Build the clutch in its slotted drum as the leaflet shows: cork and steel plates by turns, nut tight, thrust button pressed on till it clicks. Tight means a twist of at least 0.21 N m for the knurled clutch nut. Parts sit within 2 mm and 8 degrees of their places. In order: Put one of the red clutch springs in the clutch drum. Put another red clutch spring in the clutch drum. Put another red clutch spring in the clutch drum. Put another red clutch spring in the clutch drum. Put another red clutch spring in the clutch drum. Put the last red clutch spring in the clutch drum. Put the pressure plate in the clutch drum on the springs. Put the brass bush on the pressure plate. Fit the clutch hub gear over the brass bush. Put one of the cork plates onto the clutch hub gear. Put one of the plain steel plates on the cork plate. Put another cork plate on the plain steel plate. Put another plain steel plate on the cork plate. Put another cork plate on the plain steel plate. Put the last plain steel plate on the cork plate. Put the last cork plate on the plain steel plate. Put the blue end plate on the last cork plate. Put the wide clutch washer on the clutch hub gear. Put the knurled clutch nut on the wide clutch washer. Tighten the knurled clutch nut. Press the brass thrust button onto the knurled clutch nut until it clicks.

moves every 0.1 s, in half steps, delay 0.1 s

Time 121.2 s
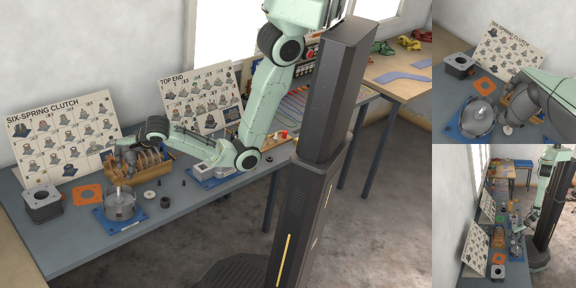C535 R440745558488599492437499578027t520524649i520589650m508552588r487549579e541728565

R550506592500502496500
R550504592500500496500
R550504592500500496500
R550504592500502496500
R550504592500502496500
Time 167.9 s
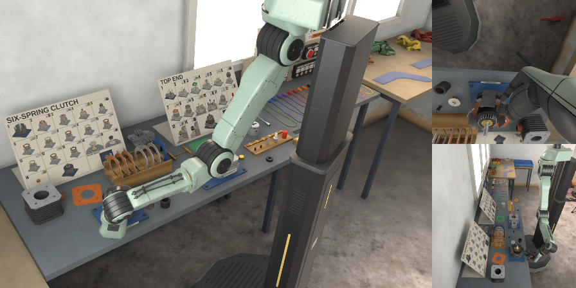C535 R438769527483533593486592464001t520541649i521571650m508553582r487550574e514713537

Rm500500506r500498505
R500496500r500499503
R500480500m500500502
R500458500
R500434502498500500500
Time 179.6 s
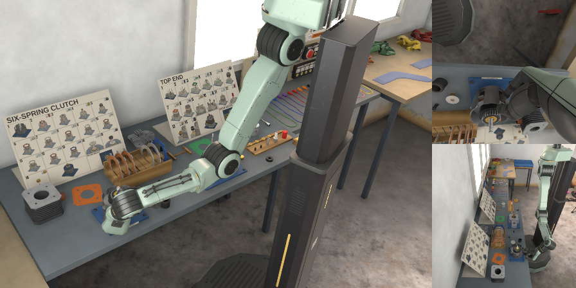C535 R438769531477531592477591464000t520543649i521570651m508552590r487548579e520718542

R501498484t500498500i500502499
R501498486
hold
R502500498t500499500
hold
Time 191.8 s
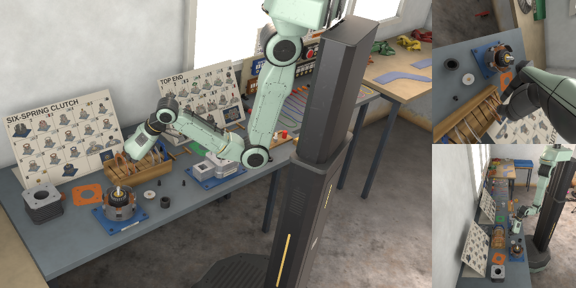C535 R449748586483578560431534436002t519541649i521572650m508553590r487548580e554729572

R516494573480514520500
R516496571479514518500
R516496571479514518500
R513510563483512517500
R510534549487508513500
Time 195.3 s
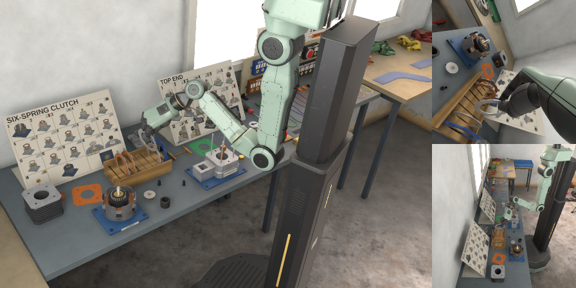C535 R454741606468585541422501438000t519550648i524564650m508552577r487550569e561729570

R485498439525492484500
R485500441525492482500i501486494m500501499r500502499
R485500439525492482500
R485502435525490482500
R485502433525490482500
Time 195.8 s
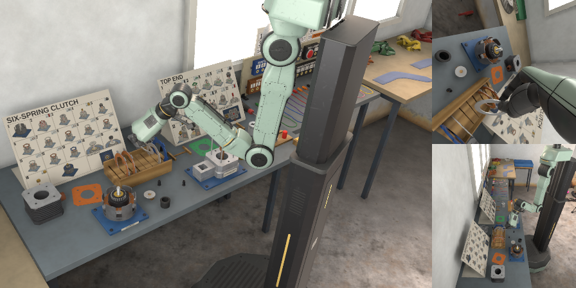C535 R450740591477578558428527436000t519549648i523564650m508554576r486552567e555729572

R482502431529490482500
R482502427530490479500
R482504421530490477500t503514496
R479504413534488475500
R476504408538486475500
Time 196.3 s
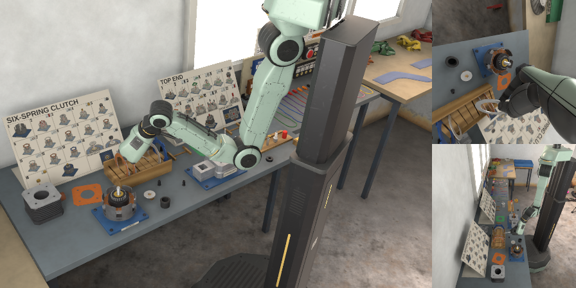C535 R446740572484562577442557442000t519549648i523564650m508554575r486552567e540728567

R478504407538488477500
R480506407536488477500
R481504413534488479500
R482504421531488481500
R484512429529490482500
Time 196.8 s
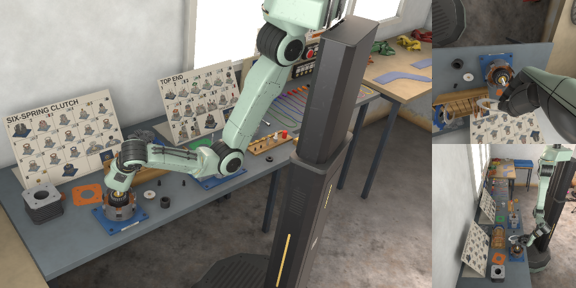C535 R439740545485530594466588466000t519549649i523564650m508554575r486552567e520719545

R487532443523492482500
R493552460517494485500
R496568480509496489500
R498570496502498494500
R500558502
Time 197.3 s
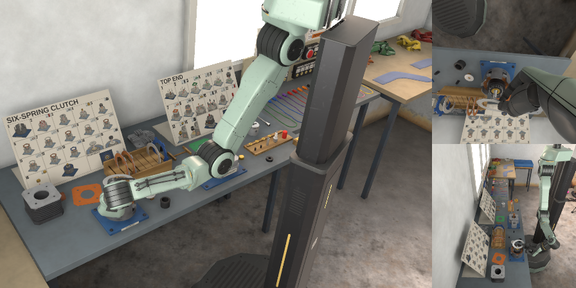C535 R437750534483515597480596482000t519549649i523564650m508554575r486552567e515713537

R500542502
R502522500t504514495
hold
hold
hold
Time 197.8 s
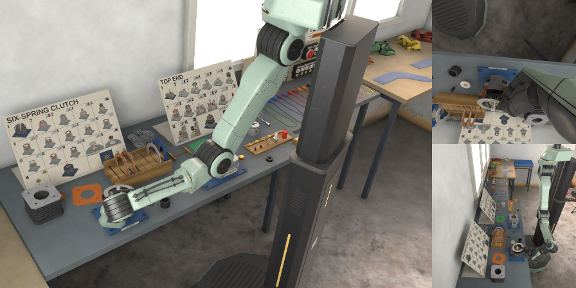C535 R437760534483516597481596481000t519549649i523564650m508554575r486552567e514713536

R500502504504496502500
R500504506508494503500
R500510504508494501500
R500518502506496502500
R502522502
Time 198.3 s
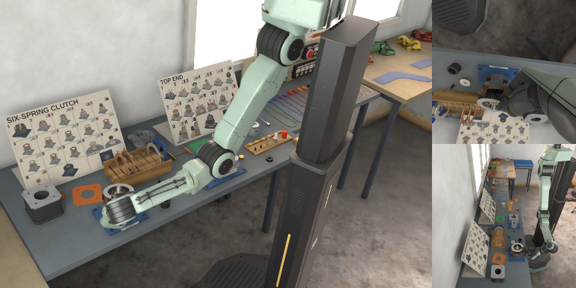C535 R437761535479511597481597485000t519549649i523564650m508554575r486552567e515713536

R502524500498500500500
R500516500492500499500
R500504500486500497500
R500500500480500498500
R500502500478500498500
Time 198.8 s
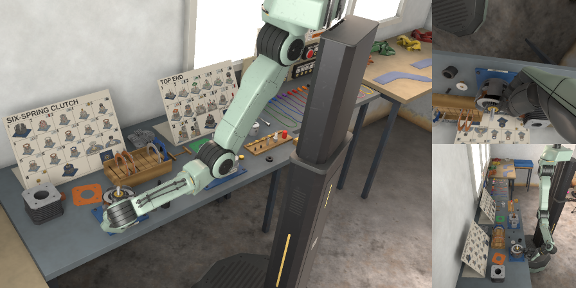C535 R437766535479516596481596480000t519549649i523564650m508554575r486552567e516714538

R500502498482500497500
R500500498488500497500t503511496i502490496
R500500498494500498500t501504499i500496499
Rt500499500i499500500
Ri499500500
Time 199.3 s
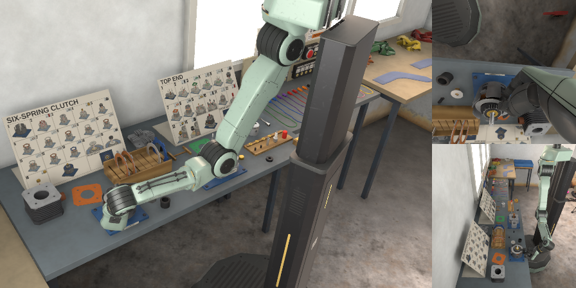C535 R437767534479530593483593466000t520549648i523565650m508554575r486552567e518716542

Rt500499500i500500499
Rt500499500i500501500
Rt500497500i500503500
Ri500503500
hold
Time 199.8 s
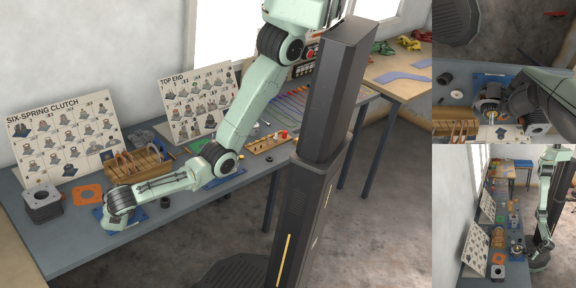C535 R437767534479530593483593466000t519546649i522568650m508554575r486552567e518716541

Ri500501499
hold
R500500498
R502500494
R501498490
R503498488
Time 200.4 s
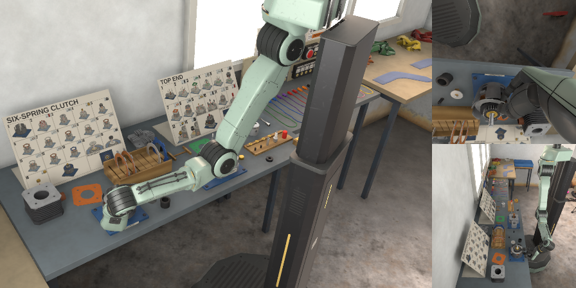C535 R437767533479530593483593466000t519545649i522569649m508554575r486552567e518716541

R503500486
R503500484t501497500i500502501m500500502r500499502
R503498486m500499506r500497507
R503500488t500497500i499502501m500497507r500497508
R501500492t500498500m500499508r500498508
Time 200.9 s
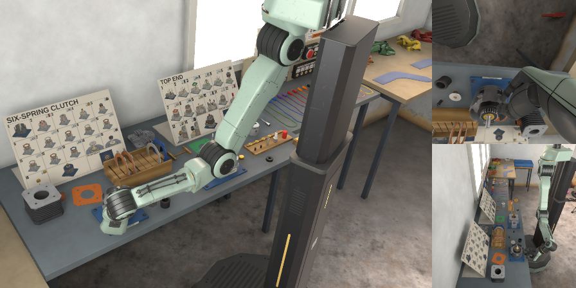C535 R437766529479530593483593466001t520543649i522571650m508554578r486551570e517715539

Rr500499506
Rm500501505
hold
R500496502m500500503r500500501
R500478502m500500503
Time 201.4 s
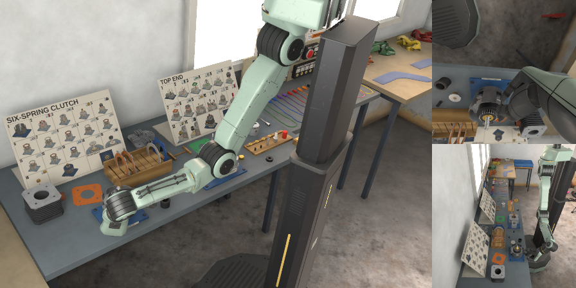C535 R438767528479530593483593466002t519541649i521572650m508552587r486548579e516714538

R500456502498500500500
R498436506496502502500
R499428518495506506500
R496442545485512513500
R492462569476518520500
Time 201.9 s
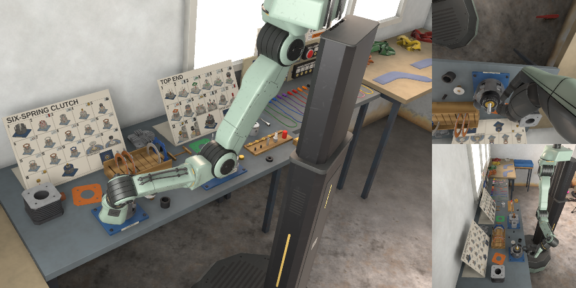C535 R437752531480534592479590462002t520541649i521572650m508552590r486548579e518717543

R491472585468522525500
R492476595464526527500
R492478601464526529500
R490478601464526529500
R492478599464526529500
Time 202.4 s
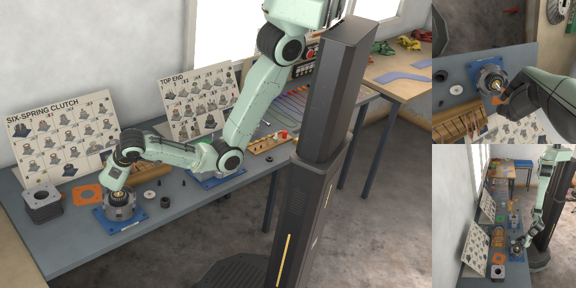C535 R435746553487557581452568445002t520541649i521572650m508552590r486548579e525723557

R492478599464526531500
R492480599466524529500
R494480597466524529500
R495488591468524527500
R495498583470520525500
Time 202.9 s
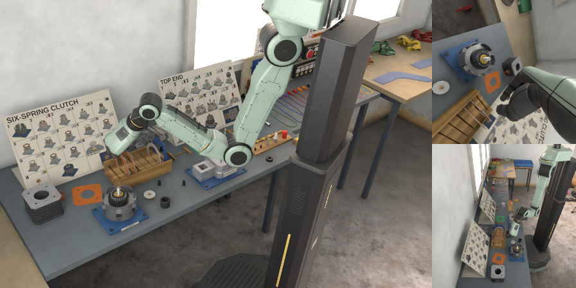C535 R433740582485581557421525443002t519541649i521572650m508552590r486548579e538727572

R497526558479514518500
R498558528491508511500
R499564508
R500552500
R502532498
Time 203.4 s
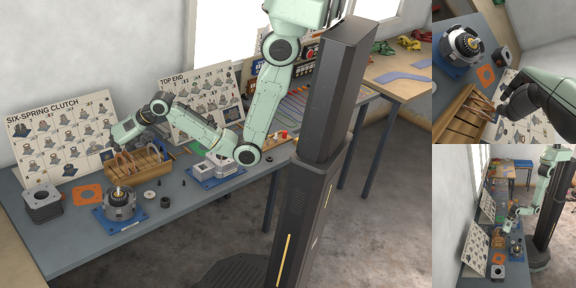C535 R432751592480586547414508449002t519541649i521572650m508552590r486548579e547729573

R502512498500500500500
hold
hold
R500518498
R500534498
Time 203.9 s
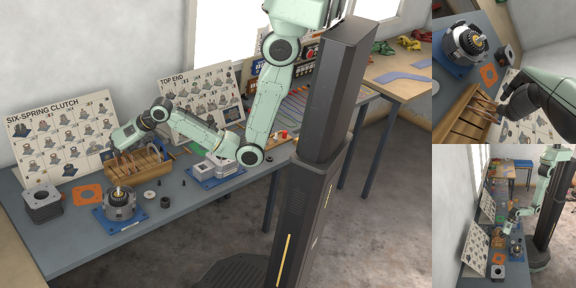C535 R432754592480586547414508449002t519541649i521572650m508552590r486548579e547729573

R502534500
R502528500t500502500i500497500
R502518502t500505500i501494500
R502506502i501494500
R502498502t500505500i501494500
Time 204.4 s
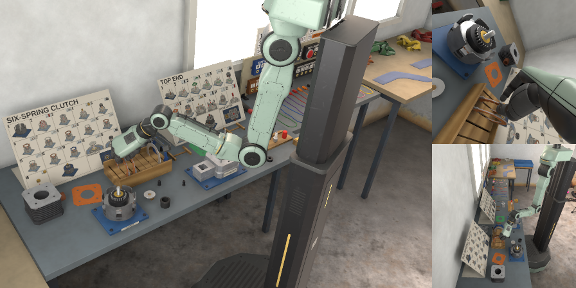C535 R433762592480586547414508449000t520544649i522568651m508552590r486548579e550729573

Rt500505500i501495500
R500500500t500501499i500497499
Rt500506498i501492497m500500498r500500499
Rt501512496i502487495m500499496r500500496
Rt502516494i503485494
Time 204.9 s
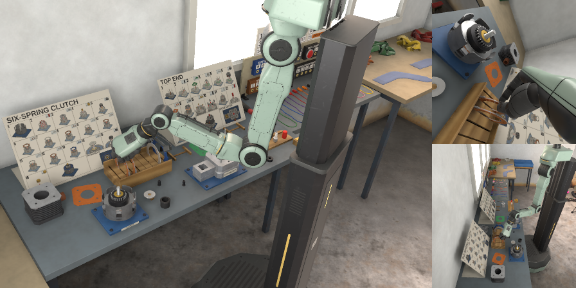C535 R433762592480586547414508449000t520545649i522564650m508552589r486548579e550729573

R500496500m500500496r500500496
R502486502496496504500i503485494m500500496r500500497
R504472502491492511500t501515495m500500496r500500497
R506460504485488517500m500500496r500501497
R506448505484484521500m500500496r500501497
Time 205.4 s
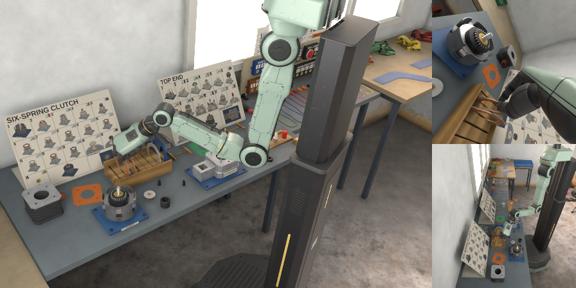C535 R433757592473587542416500445000t519547648i524564650m508552582r486548573e553729573

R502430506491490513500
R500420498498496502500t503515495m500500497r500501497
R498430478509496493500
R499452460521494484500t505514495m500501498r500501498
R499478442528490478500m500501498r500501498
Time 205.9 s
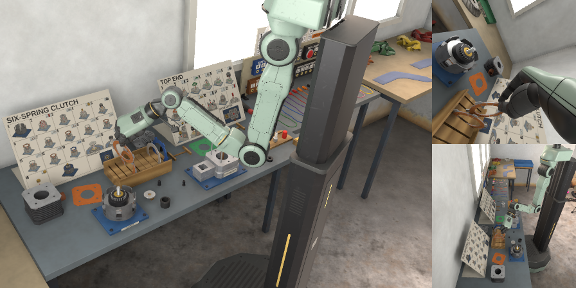C535 R433739590466586539422496438000t518548648i524564650m508552578r486550569e547729574

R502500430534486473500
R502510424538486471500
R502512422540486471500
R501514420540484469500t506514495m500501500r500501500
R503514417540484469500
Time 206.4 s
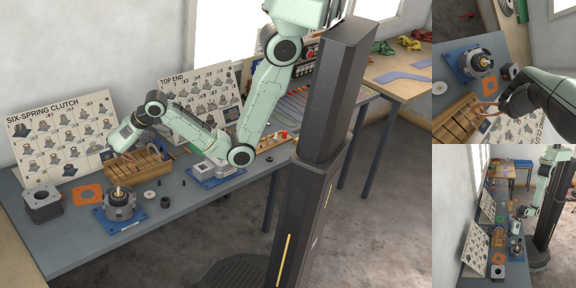C535 R434739573479576561432534435000t518548648i524564650m508553576r486551567e536727569

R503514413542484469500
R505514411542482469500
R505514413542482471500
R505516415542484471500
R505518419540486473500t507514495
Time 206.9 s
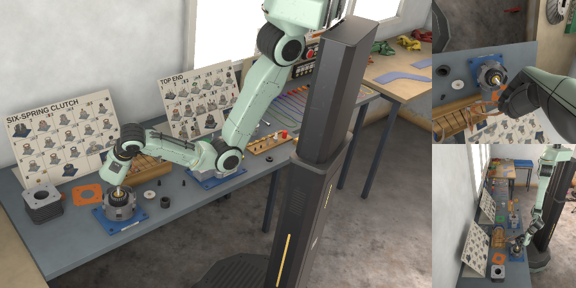C535 R436743548486547587462579452000t519548648i524564650m508554576r486552567e520719549

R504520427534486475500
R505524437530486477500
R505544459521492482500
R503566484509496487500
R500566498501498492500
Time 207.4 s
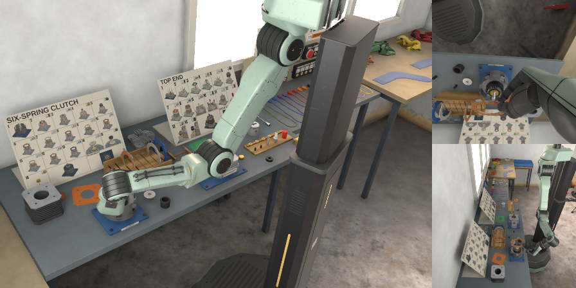C535 R437749532484523596483595474000t519547648i524564650m508554576r486552567e514713537

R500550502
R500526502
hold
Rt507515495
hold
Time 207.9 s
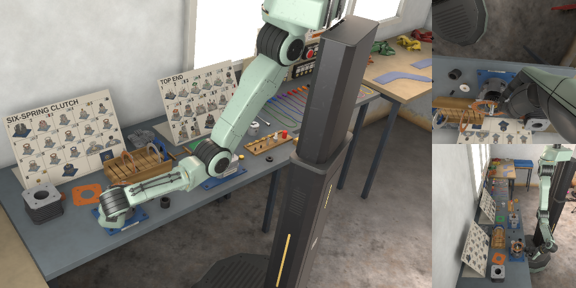C535 R437760532484523596487596475000t520547648i524564650m508554576r486552567e513712536

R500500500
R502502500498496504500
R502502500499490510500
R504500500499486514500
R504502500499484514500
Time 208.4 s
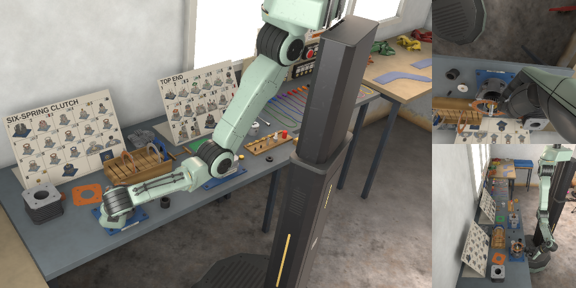C535 R437760532478523595483595473000t520547648i524564650m508554576r486552567e518715539

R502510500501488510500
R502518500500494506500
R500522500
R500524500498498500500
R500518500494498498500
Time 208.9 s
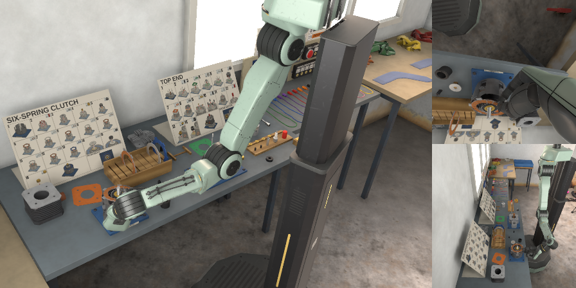C535 R437764532470522593479593471000t520547648i524564650m508554576r486552567e522718541

R500512500490500499500
R500504500488500499500
R500500500488500497500t506512496i500488496
Rt503505499i500496499
R500500500498500500500t500499500i501500500
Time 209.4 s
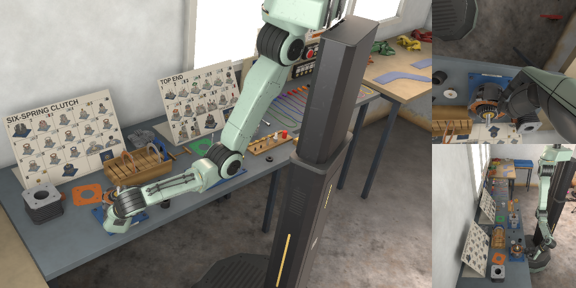C535 R437767532470531590481591462000t520547648i523564650m508554576r486552567e522719543

Ri501500500
Rt500499500i500501500
hold
Rt501498500i500502499
hold
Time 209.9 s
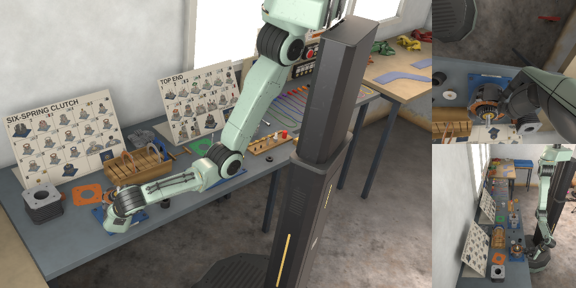C535 R437767532470531590481590462000t520545649i524566651m508554576r486552567e523719544

hold
Rt500500499
Rt500501500
R502500498
R502500494
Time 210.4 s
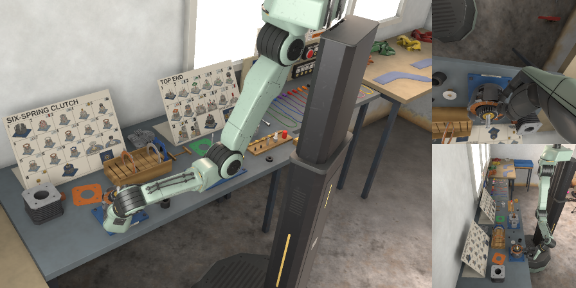C535 R437767531470531590481590462000t520544648i524568650m508554576r486552567e523719544

R501500492
R501500488
R503500486
R503500484t500499500i500501500
R503498486t500497500i499504500m500499505r500498505
